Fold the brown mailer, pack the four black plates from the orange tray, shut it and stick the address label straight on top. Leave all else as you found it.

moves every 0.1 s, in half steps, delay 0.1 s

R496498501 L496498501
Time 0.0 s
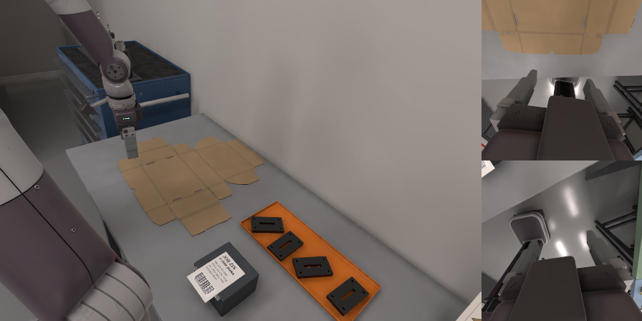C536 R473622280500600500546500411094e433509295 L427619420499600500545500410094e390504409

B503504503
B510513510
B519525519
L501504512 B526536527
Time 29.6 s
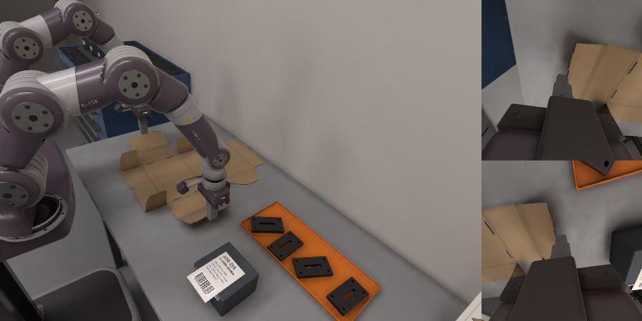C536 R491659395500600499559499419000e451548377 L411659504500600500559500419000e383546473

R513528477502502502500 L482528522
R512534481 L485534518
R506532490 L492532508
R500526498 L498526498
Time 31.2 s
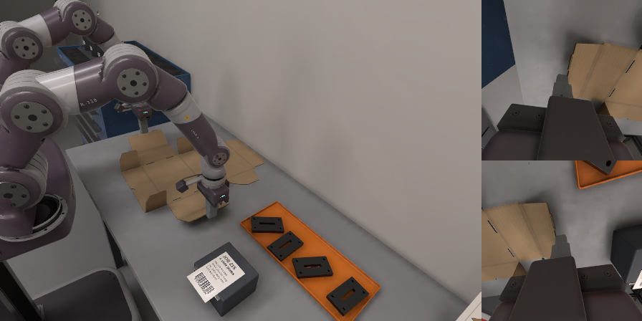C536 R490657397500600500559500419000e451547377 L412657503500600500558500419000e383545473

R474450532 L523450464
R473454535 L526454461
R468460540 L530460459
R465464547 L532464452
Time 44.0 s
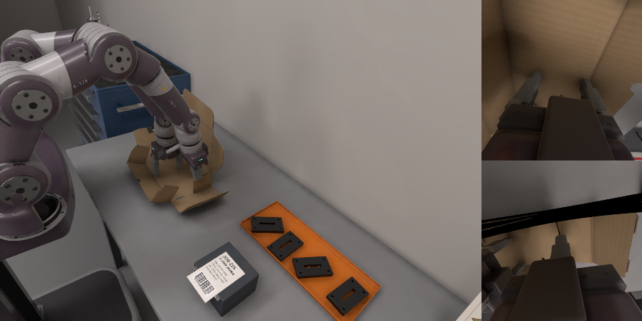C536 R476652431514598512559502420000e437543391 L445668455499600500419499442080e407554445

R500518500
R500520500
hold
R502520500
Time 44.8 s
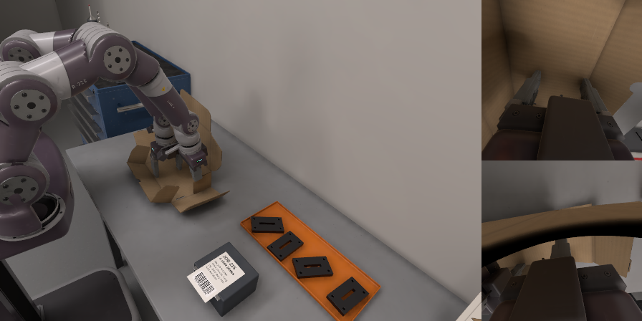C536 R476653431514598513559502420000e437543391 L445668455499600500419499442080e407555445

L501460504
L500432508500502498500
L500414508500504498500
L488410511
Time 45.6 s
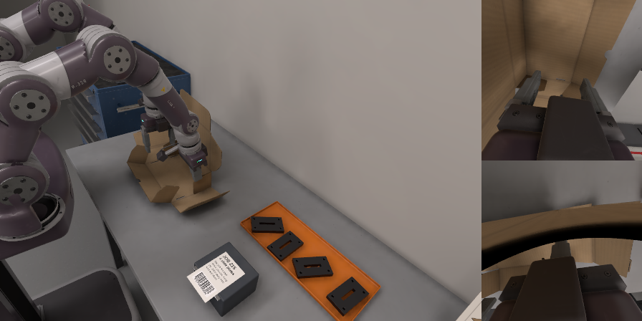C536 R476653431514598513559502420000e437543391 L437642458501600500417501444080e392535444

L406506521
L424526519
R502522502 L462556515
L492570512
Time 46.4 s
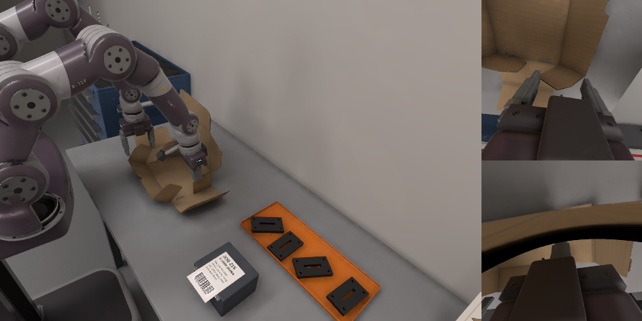C536 R476653431515598513559502420000e437543391 L419654465502600501417502444081e387536450

L543480527
R502524500 L546482531
L543492529
L541500528
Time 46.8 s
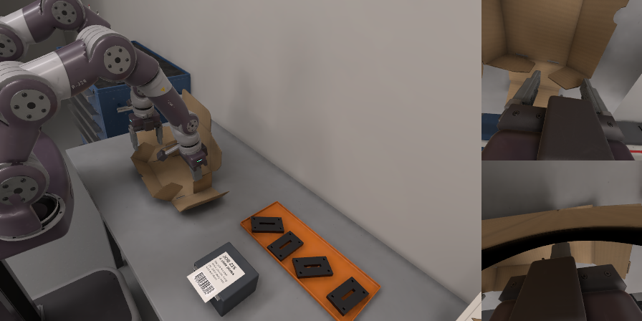C536 R476653431515598513559502420000e437544391 L426650470499600499417499444081e390537452

L538504524
L535510521
L533514521
L526516517
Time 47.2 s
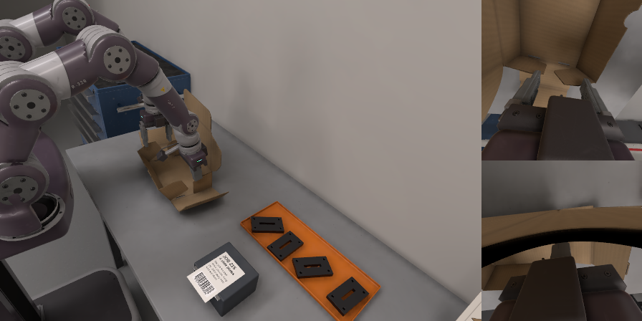C536 R476653431515598513559502420000e437544391 L433649475498600499417498444080e393541455

L514514509
hold
hold
hold
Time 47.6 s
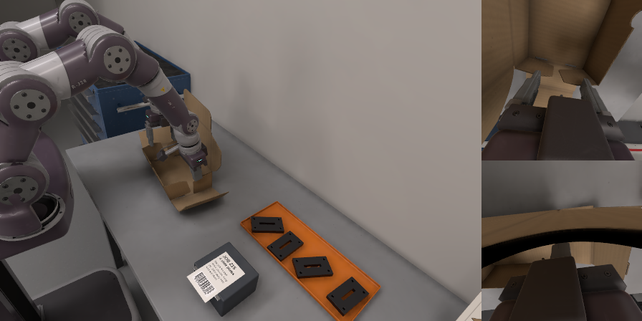C536 R476653431515598513559502420000e437544391 L437650477499600499417498444080e395543456

L506510507502506498500
L509512514502510498500
L516512515502508498500
L517510511
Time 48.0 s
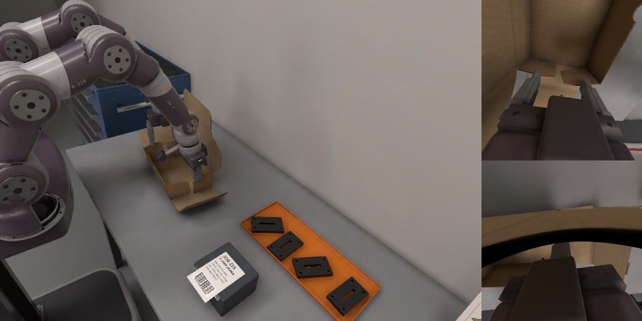C536 R476653431515598513559502420000e437544391 L438651479499600499415499447080e396544457

L512508508
hold
hold
hold
R501484496
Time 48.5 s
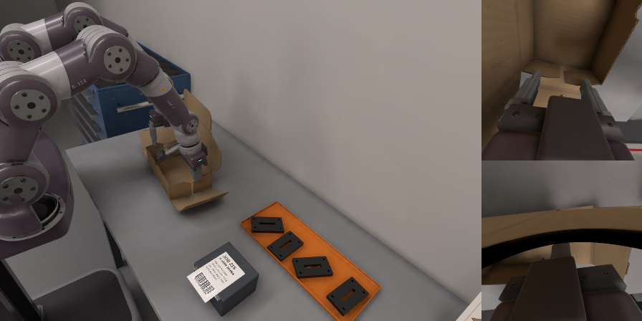C536 R476653431515598513559502420000e437544391 L439652480499600499415499448080e397545458

R503450487495502505500
R507438459493504508500
R506454425492504510500
R510474406492504510500
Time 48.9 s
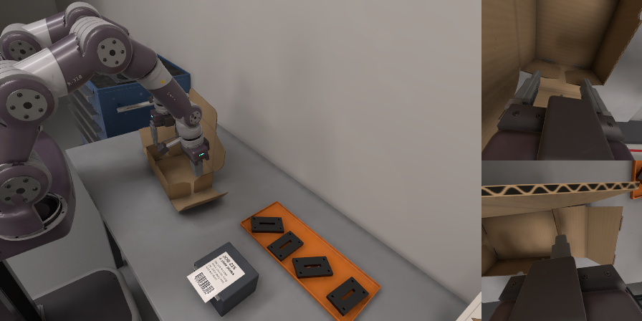C536 R477645427512599510558501419000e435538387 L440651481500600500415500448080e397545457

R512490397492506508500
R512498397492506508500
R510502397492506508500
R509518404492504508500
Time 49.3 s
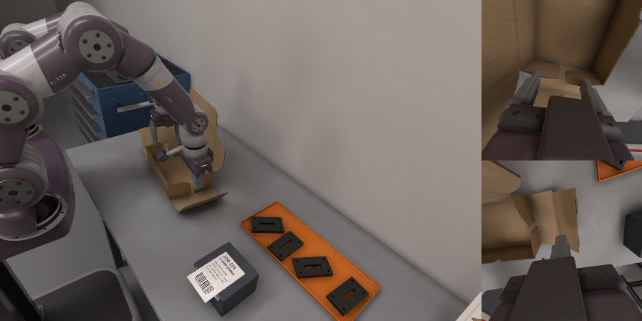C536 R480642405505600505555501417000e436534376 L440651480500600500415500448080e397545458

R507540419492504508500
R504568452493504506500
R500584482495502503500
R497576497
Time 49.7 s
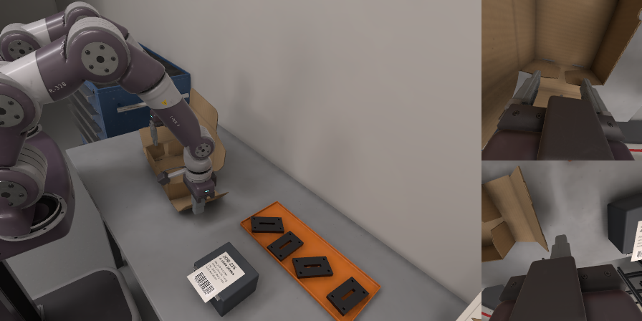C536 R481651389500600500553501415000e443538372 L440651480500600500415500448080e397545458

R498558500
R498532500
hold
hold
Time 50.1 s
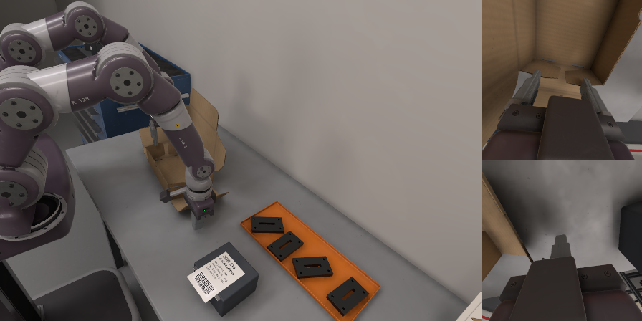C536 R481664388499600499552500415000e449546374 L440651480500600500415500448080e396545457

hold
hold
R500500500
Re505502503 L498506498e507500503
R498500498e509498504 Le510498506
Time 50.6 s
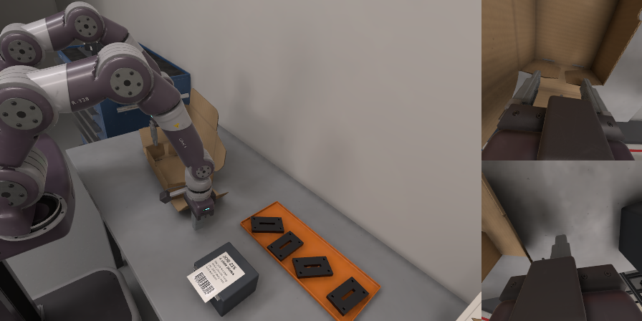C536 R481664388499600499552500415000e449546374 L440651480500600500415500448080e396545457

Re511496506 Le510496506
R500500500500502500500e514496507 Le512494508
Re514494507 Le514494507
Re514494507 Le512494508
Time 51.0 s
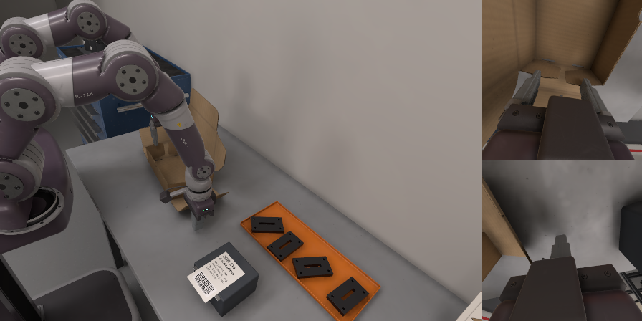C536 R481664388499600499552500414000e451545375 L440651480500600500415500448080e398543458

Re511494506 L496508499e514494507
Re511496506 Le514494509
Re512494508 Le512496508
Re511494506 Le511498506
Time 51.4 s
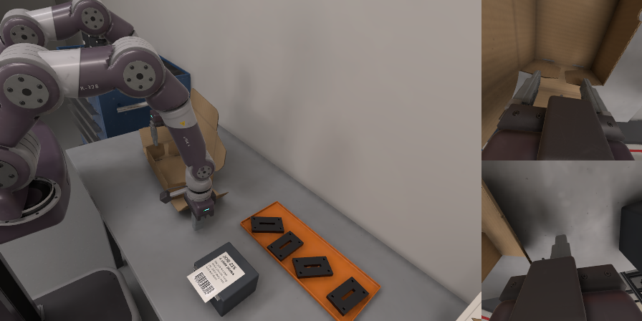C536 R481664388499600499552500414000e454544377 L440651480500600500415500448080e401540460

Re510496506 Le510498506
Re507496505 Le510500506
Re507498505 Le510500506
Re507496505 Le507500505
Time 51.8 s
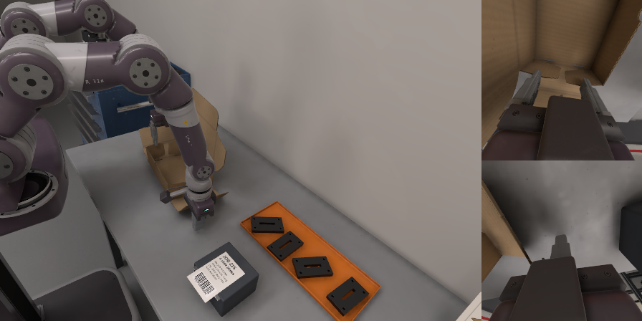C536 R481664388499600499552500414000e457542378 L440651480500600500415500448080e403539461

Re505498503 Le507502505
Re503498503 Le505502505
Re503498503 Le505504503
Re502498502 Le505504503
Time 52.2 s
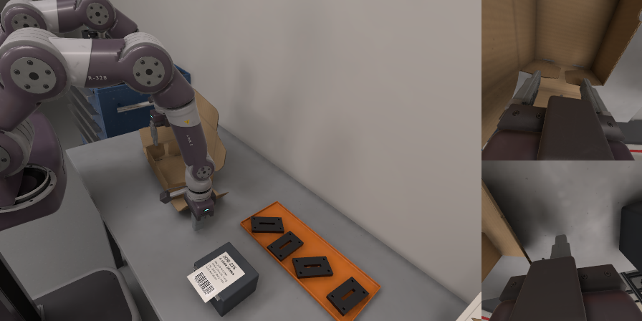C536 R481664388499600499552500414000e458542378 L440651480500600500415500448080e404538461

Re502500502 Le505504503
Re502500502 L496506499e505504503
Le505502505
hold
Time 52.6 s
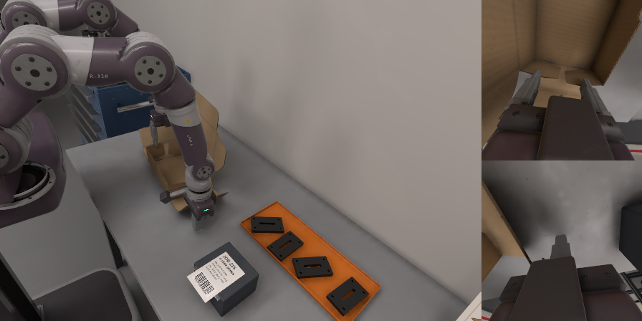C536 R481664388499600499552500414000e458542378 L440651480500600500415500448080e404537462

hold
R498498500e500500502 Le502506502
Re503498503
hold
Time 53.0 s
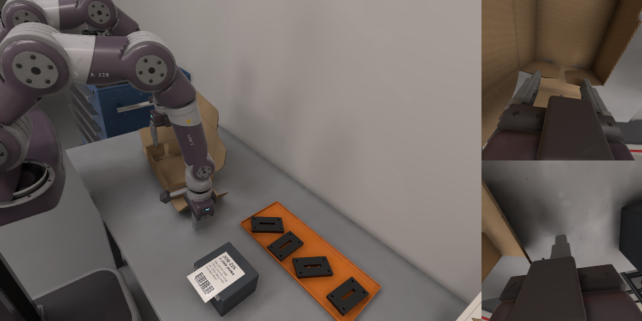C536 R481664388499600499552500414000e459541378 L440651480500600500415500448080e405537462

hold
hold
hold
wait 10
R497496505511500506540 L498498500
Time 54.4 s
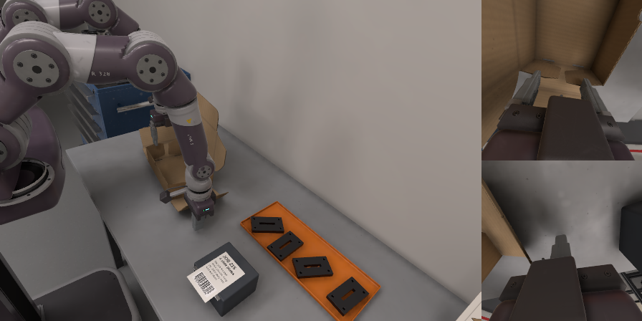C536 R481664388499600499552500414000e459541379 L440651480500600500415500448080e405537462

R494492511525500513540
R493484516532500515537
R490478519533500517500
R482472529533500517500
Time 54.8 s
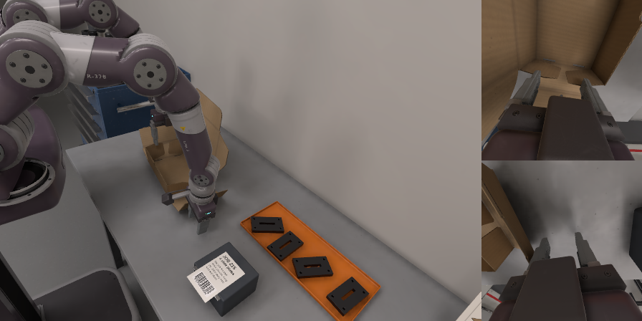C536 R480662391489598516550519416051e460541373 L440651480500600500415500448080e405536462

R474466541533500519500
R469464552531500518500
R462468562526500515500
R459472564519500510500
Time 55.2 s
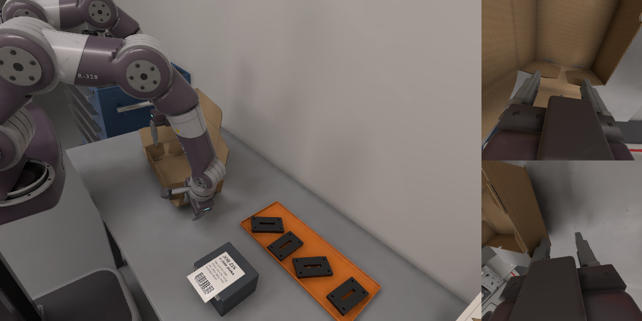C536 R475655400477590537546544423051e459540369 L440651480500600500415500448080e405536462

R459476564512500508500
R460484562
R464490557
R465492553500498498500
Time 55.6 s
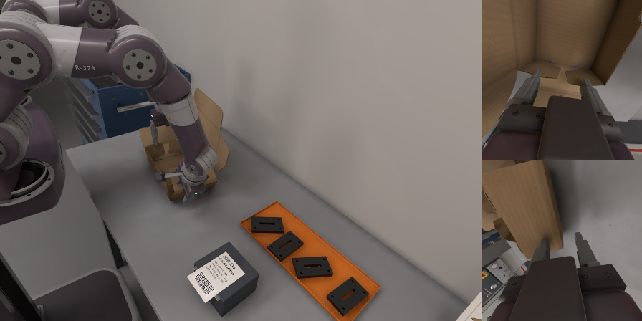C536 R466651414474586543544551426051e455538375 L440651480500600500415500448080e405536462

R468494548495498495500
R471498543486500493500
R476500538479500488500
R483504524474500483500
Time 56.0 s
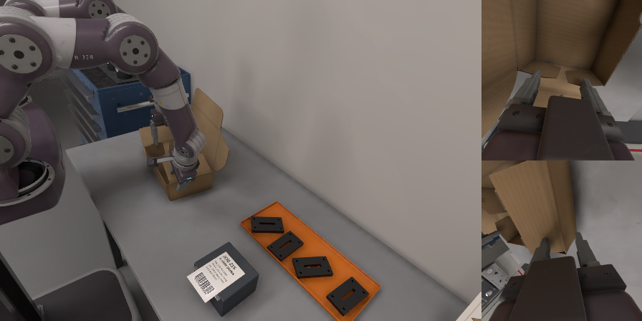C536 R460650424478590536546543422051e449536384 L440651480500600500415500448080e405536462

R490508510469500482500
R497512503469500482500
R498514500471498482500
R500510500483498487500
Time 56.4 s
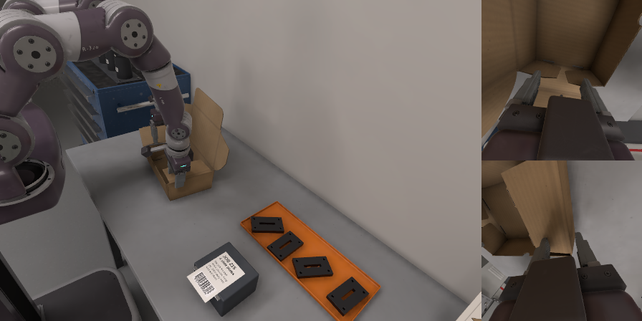C536 R459652427490598515551518416051e444532395 L440651481500600500415500448080e405536462

L498504498
R500504498498500500500
hold
R500502498
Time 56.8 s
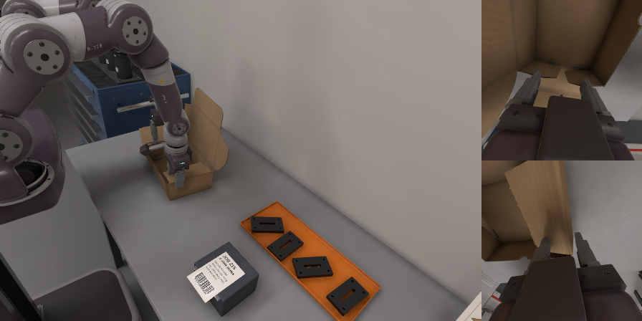C536 R459653427494599511552512415051e443532400 L440651481500600500415500448080e405536462

hold
L498506498
L498510498
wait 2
L498510498500500500490
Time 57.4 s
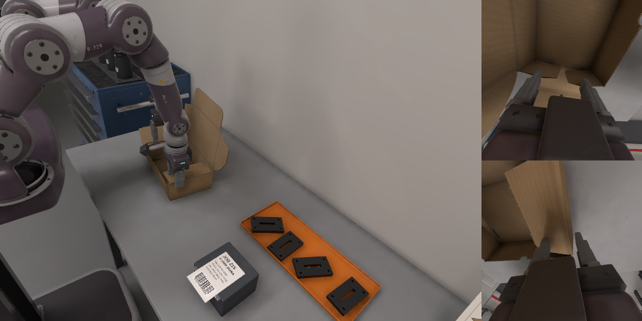C536 R459653427494599511552512415051e443532400 L440651481500600500415500448079e405537462

hold
hold
hold
hold
hold
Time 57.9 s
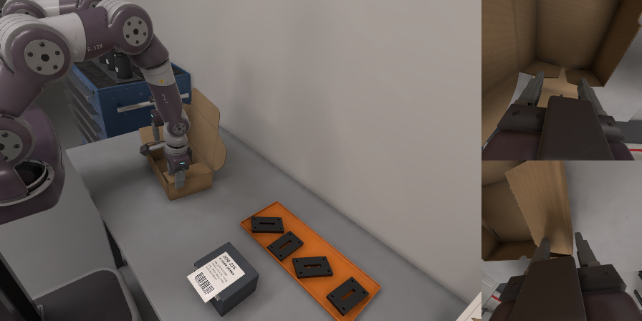C536 R459653427494599511552512415051e443532400 L440651481500600500415500448069e405537462

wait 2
R500510498490500502500 L495508497500500498496
R501520496481500506500
R501524496477498507500
R503524495475498508500
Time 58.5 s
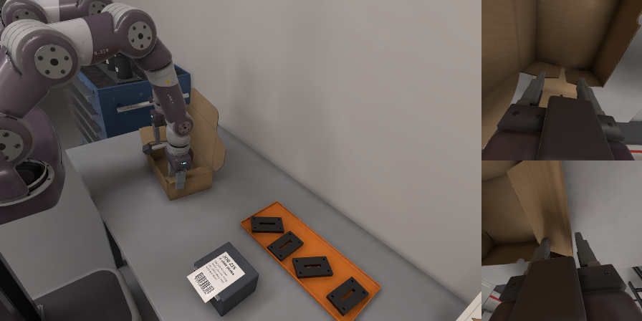C536 R459656427490600502551506414051e444535402 L440651480501600500415500448064e405537462

R504528491477500515500
R506532489481500525500
R506526490482500529500
R503516493483500526500
